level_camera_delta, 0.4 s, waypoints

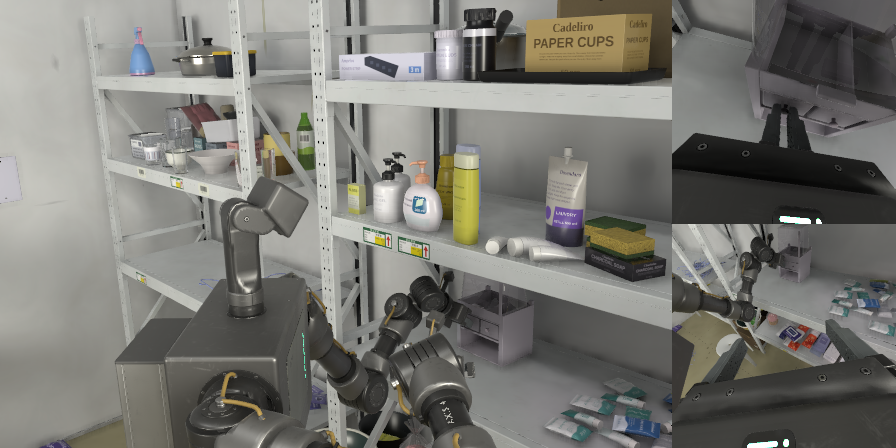R 156 569 1091, 23 44 87, 97 -11 -20, 110. L 335 768 1750, 59 63 50, 65 0 -76, 10. Camera 867, -1 26 97, 100 4 0

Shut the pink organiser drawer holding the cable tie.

R502501502500500500500 L469496475499497501560
